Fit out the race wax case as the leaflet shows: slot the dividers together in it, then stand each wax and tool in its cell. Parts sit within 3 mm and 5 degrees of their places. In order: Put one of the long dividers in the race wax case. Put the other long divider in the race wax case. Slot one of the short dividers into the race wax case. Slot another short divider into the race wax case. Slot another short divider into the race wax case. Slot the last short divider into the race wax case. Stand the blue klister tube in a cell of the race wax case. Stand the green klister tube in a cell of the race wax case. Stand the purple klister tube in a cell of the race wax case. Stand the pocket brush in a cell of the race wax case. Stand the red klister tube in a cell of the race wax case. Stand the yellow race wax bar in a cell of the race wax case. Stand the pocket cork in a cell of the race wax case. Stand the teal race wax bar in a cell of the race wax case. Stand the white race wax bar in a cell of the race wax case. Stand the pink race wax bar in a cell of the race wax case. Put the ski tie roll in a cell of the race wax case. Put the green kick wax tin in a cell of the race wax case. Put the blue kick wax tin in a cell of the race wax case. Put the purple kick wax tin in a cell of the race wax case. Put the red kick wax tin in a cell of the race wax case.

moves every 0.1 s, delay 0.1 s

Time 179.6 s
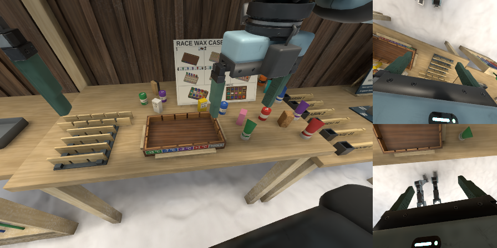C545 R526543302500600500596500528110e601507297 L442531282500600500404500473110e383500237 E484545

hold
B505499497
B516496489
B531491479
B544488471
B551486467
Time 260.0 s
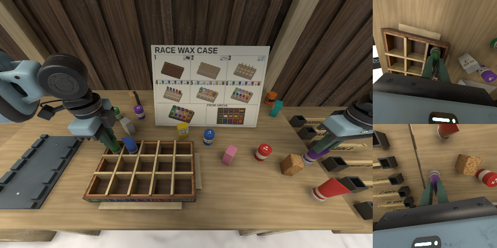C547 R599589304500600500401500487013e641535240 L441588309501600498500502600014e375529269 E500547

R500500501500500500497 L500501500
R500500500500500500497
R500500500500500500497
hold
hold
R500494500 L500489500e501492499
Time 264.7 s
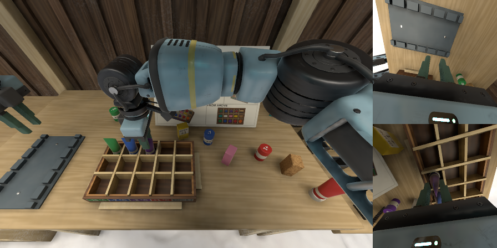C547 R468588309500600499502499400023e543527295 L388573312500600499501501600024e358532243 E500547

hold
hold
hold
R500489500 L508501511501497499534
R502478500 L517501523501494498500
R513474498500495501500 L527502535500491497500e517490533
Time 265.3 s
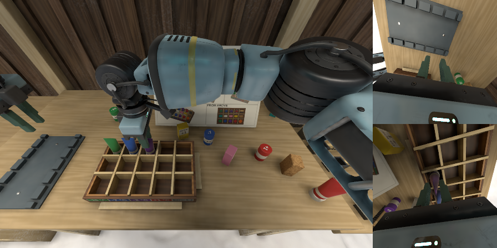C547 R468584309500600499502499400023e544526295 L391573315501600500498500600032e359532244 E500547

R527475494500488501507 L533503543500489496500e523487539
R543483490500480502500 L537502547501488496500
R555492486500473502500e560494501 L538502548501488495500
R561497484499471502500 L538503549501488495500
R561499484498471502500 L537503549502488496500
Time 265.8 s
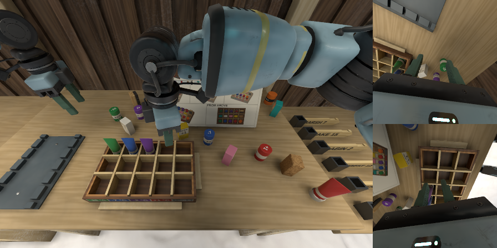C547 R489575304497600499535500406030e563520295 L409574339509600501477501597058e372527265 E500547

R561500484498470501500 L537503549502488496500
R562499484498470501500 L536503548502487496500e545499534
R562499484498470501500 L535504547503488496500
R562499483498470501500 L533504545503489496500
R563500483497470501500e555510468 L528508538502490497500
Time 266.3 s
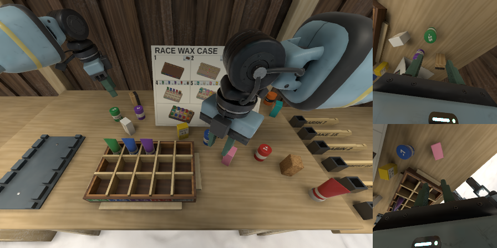C547 R522575295495600494580500439030e597525288 L429577365516599507456500590058e395528286 E500547

R563500484497470500500 L522509531503492498500
R563499483497470500500 L514510520502495498500
R563498483497470500500 L507511510
R563499483497470500500 L502507504
R563499484497470499500e535508450
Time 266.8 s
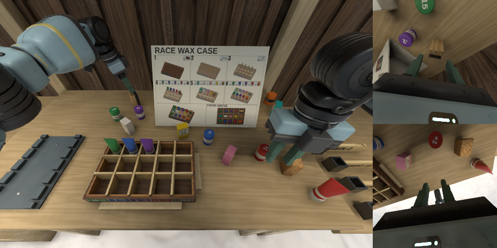C547 R559574286499599488600501497030e630533262 L438582377518598511447500585058e417533294 E500547

R562499484497471499500
R559500485497472499500
R552503487497475498500
R542505490498480498500
R527509494498488499500
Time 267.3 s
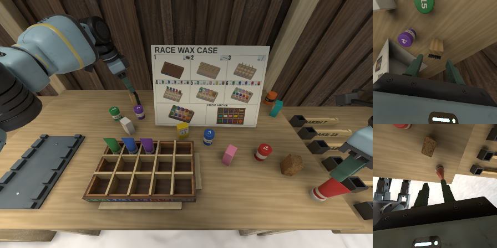C547 R586574279506599485591500541030e641537241 L438582377518598511447500585058e416533294 E500547

R513512497499495499500
R504509500
hold
R500500500
hold
hold
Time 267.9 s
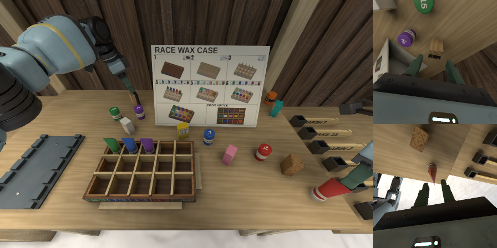C547 R592578277508599485588500548030e643539235 L438582377518598511447500585058e417533294 E500547

hold
L498509499500499501500
L496517498
L497522498500499500500
L499522499
L500518500
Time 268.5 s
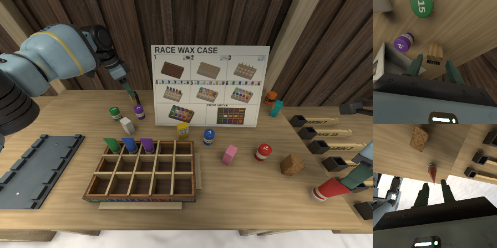C547 R592578277508599485588500547030e643539234 L437589376517598512446499584058e413537294 E500547

L500512500
L500505501
L500502500
hold
L500500500500500500480
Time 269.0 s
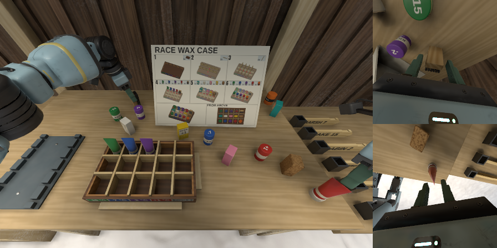C547 R592578278508599485588500547030e643539234 L437594376517598512446500584058e413538294 E500547

hold
hold
hold
L500500500500500500497
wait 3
L500494500
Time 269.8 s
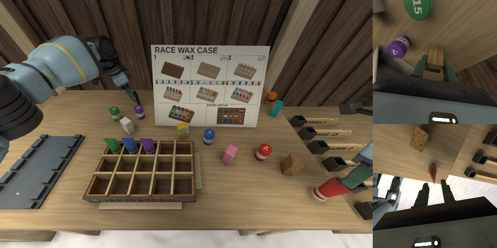C547 R592578278508599485588500547030e643539234 L437593376517598512446499584039e413538294 E500547

L500487499
L501475498500504500500e503485501
L503465496500509500500e505480500
L508460488500518500500e498478497
L514462479500527500500
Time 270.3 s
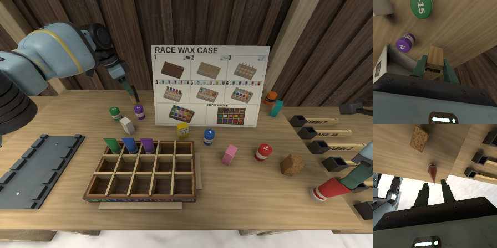C547 R592578278508599485588500547030e643539234 L437584376518598511451499587039e414533294 E500547

L520472469500531500500
R500500500 L524482463500531500500
L526493459499531500500
L527498458499531500500e484497493
L528502458499531500500e488498494
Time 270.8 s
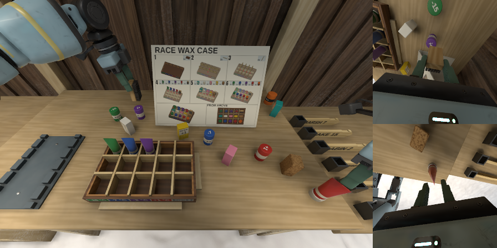C547 R592578278508599485588500547030e643539235 L448570359521598500504499600039e405526290 E500547

L528502459500531500500e493499497
L529503460499531500500
L530502461499531500500
L532503463499531500500
L533504465499531499500e512499505
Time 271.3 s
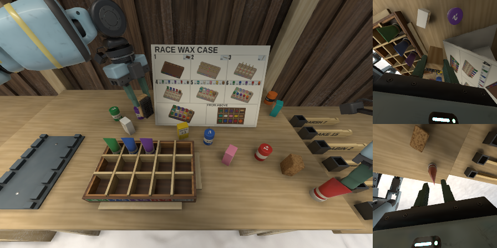C547 R592577277508599485588500547030e643539234 L464571337516598488559500580039e402526288 E500547

L535504466499531499500
L536503468500530500500
L537504471500530500500
L538504474500530500500
L534507477499528500500e532501508
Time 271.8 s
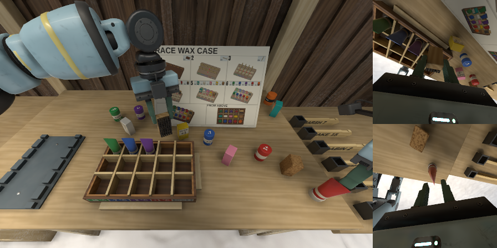C547 R592578278508599485588500547030e643539235 L483573319507598481594500534039e412527292 E500547

L528510481499523500500
L518511488500514500500
L510512494
L503508499
hold
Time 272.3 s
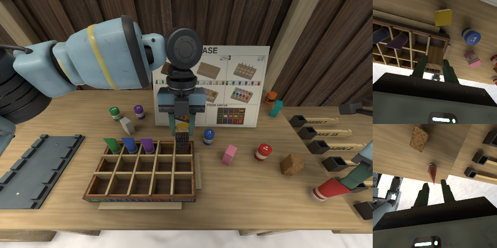C547 R592578278508599485588500547030e643539235 L496578310499598479600500500039e424529295 E500547

L500500500500500500500
hold
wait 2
R498508498500499500500 L500504502500500499500
R497517497500498500500 L499509503500500498500
R498520498 L499518502
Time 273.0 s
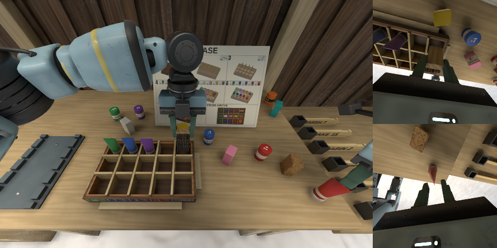C547 R591579277508599485588500548030e643539234 L497580310500598479600500500039e424530295 E500547

R500520499 L500525501
R500516500 L500523500
R500510500500500500480 L500516500e499504500
R500505500 L500509500e500501500
L500504501500500500511
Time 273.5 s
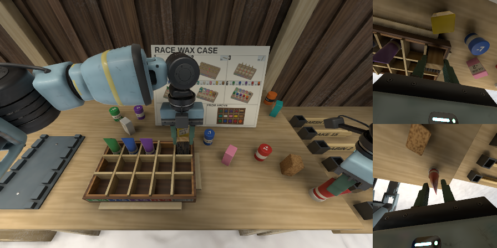C547 R591588277509598485587500549028e643541233 L496590311501598479600499500039e423536296 E500547

L500503500
R500500500500500500496
L500500500
hold
hold
R500494500 L500489500
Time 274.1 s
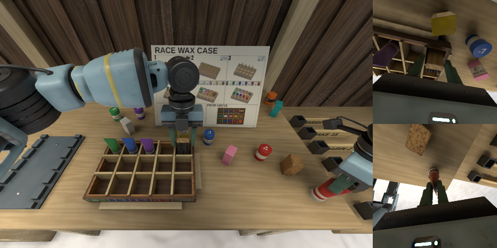C547 R591589277509598485587500549012e643541233 L496591311501598479600499500050e423536296 E500547

R499486500 L498477500
R495475501500503500500 L490468500
R488467503500508500500 L479466500501500500500e481481495
R469469509500518500500 L462472500503500500500
R451476514500527500500 L448483501503500500500
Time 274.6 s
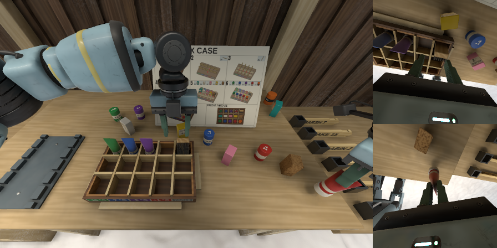C547 R587577278507599485591500541012e642539237 L490577311501598481600499500050e419530295 E500547

R441483517499531500500 L440493501503500500500e449497481
R439489517500532501500e472480548 L440497501503500500500e450497477
R439491517500533501500e469478544 L440498500503500500500e451501474
R440491517501533501500e466482542 L440498500503500501500e455504471
R439492518500533501500e462485539 L440499501503500501500e458505471
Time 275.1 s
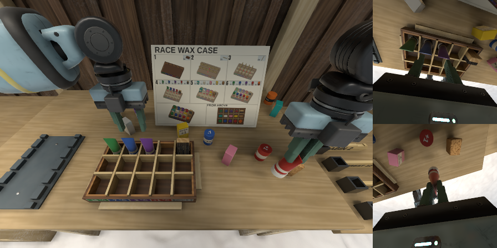C547 R555569287497598482599500483012e628530264 L458574311501599487600499500050e392528283 E500547

R439492519500533501500e460484536 L441500501503501500500e461506466
R439491519501533501500e458484532 L440499501503500500500e464505464
R439491518501533501500e456483528 L440499501503500500500e468505463
R440492518500533500500e454483524 L441499500503500501500
R440492519500533500500e452482520 L441499500503500501500
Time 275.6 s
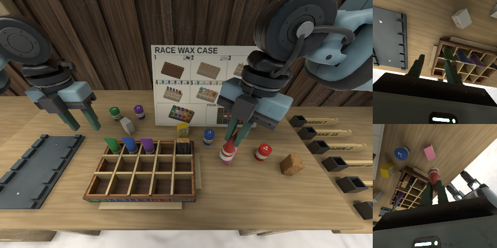C547 R519564297487598487566499425012e600520286 L421573312501600493600499500050e368532261 E500547

R440492520501533501500e451483516 L442499501503500500500
R440492520501532501500e449485513 L445499501503500500500
R442498519501532500500e448486509 L453499501503500500500
R447506518501530500500 L462500501503500501500
R463518514501522501500 L472500501
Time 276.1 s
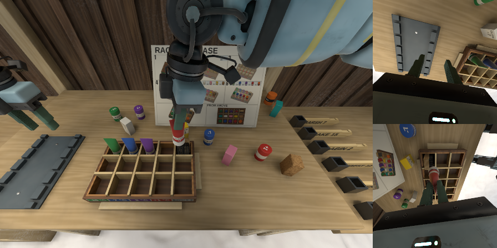C547 R490562305484599496518499402012e577513291 L396573312501600498600499500050e360534247 E500547

R480527509501512501500 L481499501
R493527505501505501500 L492499500501500500500
R499520502 L498500500
R501510501500501500500
R501503501 L500500500
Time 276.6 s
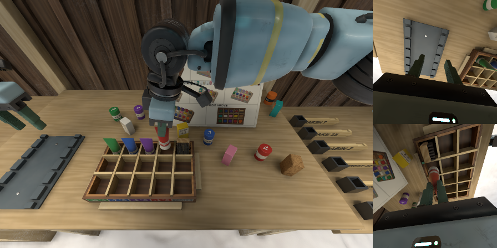C547 R481573308482598499502500400012e567516294 L388573312500600500600500500050e358535243 E500547

R500500500
hold
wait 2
R500508501
R500517502499499500500
R500524501
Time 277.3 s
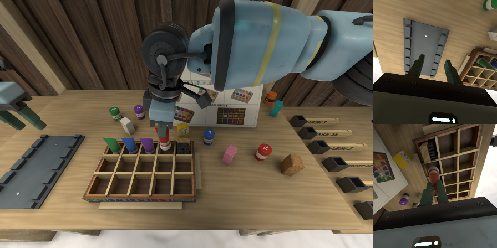C547 R481575309482598500501500400012e567517294 L388573312500600500600500500050e358535243 E500547

R500525500
R500520500
R500514500
R500509500
R500505500500500500511
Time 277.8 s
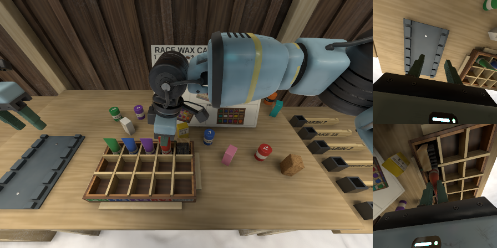C547 R481587309483598498502499400012e566524296 L388573312500600500600500500050e358535243 E500547

hold
hold
R500500500
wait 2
R500489500e499491498 L513501502500499500505
R502478500 L529502505500497500500
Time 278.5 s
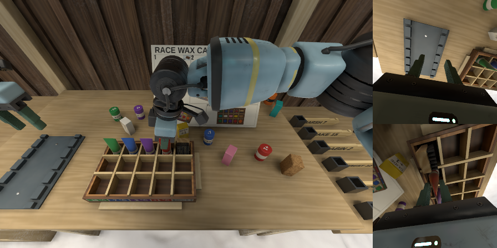C547 R481587309483598498502499400023e566524296 L388573312500600500600500500050e358535243 E500547

R516475498500502499500 L544503507499496500500
R533478496500504498534 L554503509499495500500e516492530
R549486495500505497500 L559503510500495501500
R558495493500505497500 L560503510500495501500
R561501492499505497500 L559505510500494500500
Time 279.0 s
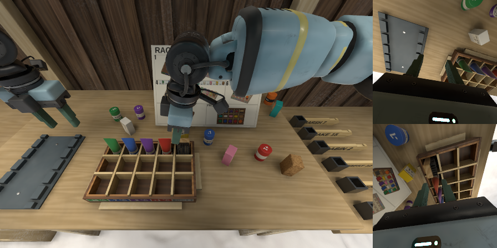C547 R494577308485599500497499400041e578517293 L413574316500600500600500507055e365533257 E500547

R562502492499505496500e552498479 L559504511500494500500e530495537
R562502492500505496500e550499475 L559504511500495500500e534493537
R562502492500505496500e549502472 L560503510500495500500e537494535
R562503492499506496500e547506470 L560504510500494500500e542497531
R561502493499506496500e545509467 L559504510501494500500e543497531
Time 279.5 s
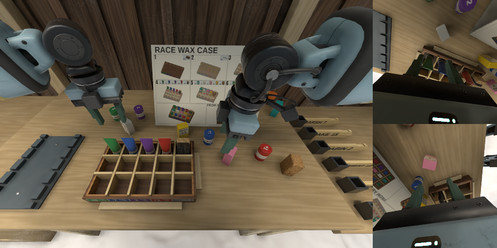C547 R528577303491600501488499401057e606517281 L445576322499600499598501517055e383530277 E500547

R561503492499505496500e542511464 L559504510501495500500e545498528
R561503492500505497500e539511460 L559504510500495499500e549498524
R560503492500505497500e535513459 L558505510500495499500
R557504492499505496500e531514460 L555506509500495500500
R548506493499505497500 L546508508501496500500
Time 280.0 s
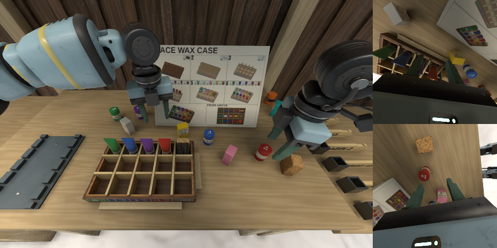C547 R564579299497600500476500403057e632525256 L481579328500600499596500528055e415529294 E500547

R538508495499504497500 L536509507501497500500
R524511497 L523511504500498500500
R513512499 L512512502
R505508499 L504508501
R501502500
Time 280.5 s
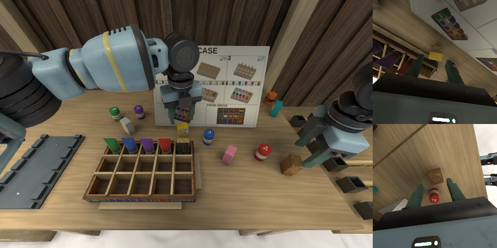C547 R579584297500600499472499404057e638530247 L495585330499600499595501532055e426532296 E500547

hold
hold
hold
L500508502501497499500
L501515502501495499500
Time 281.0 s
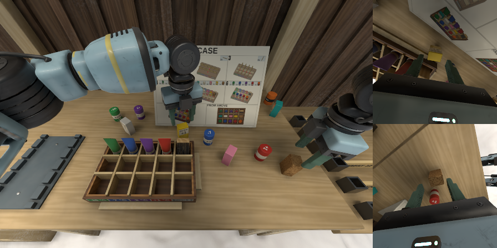C547 R579584297500600499472500404057e638530247 L495586331500600500594500534055e426533296 E500547

L500519502
L500518501500499500500
L500515500
L500510500
hold
